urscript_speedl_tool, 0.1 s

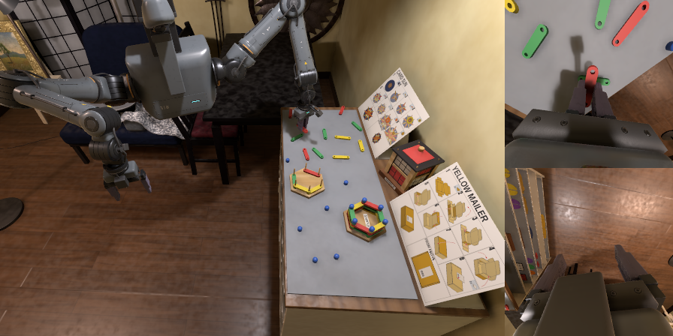R -441 733 556, 0 100 0, -96 0 -28, 94. L 222 921 1097, 0 100 1, -85 1 -53, 17. Base. Camera 1011, -3 75 66, 100 4 0

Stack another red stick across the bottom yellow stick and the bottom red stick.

speedl(in_tool([0.000, 0.000, 0.000, 0.00, 0.00, 0.00]), a=5) # right
rq_move(0) # right
speedl(in_tool([0.223, 0.078, -0.020, 0.00, 0.06, 0.39]), a=5) # left
rq_move(255) # left
set_base([0.000, 0.000, 0.00])
